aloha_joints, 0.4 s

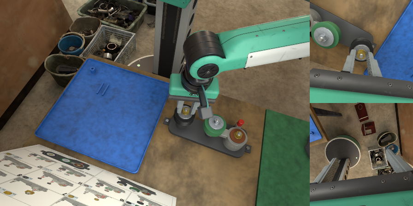R joints 117 76 -84 122 -65 113 -128, 398 -380 1161, 0 0 -100, 0 -100 0, 110. L joints 111 57 -116 118 -84 78 -100, 503 278 952, 0 0 -100, 37 -93 0, 26. Torso joints 603. Camera 822 317 1472, -48 -20 -85, -44 89 4
[1.933, 0.993, -2.018, 2.062, -1.462, 1.358, -1.751, 0.24, 2.043, 1.328, -1.463, 2.137, -1.143, 1.972, -2.237, 1.00, 0.603]

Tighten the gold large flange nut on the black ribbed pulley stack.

[1.950, 0.987, -2.041, 2.064, -1.459, 1.345, -0.922, 0.24, 2.043, 1.329, -1.464, 2.138, -1.144, 1.971, -2.238, 1.00, 0.604]
